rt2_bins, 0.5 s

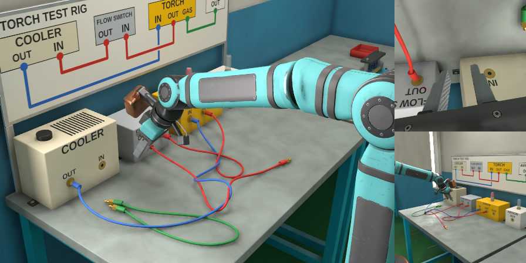R 650 -309 104, 50 -11 -86, 20 98 -1, 32. Camera 219 771 750, 22 -86 -45, -97 -26 2

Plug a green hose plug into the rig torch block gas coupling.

0 127 199 104 128 128 163 182
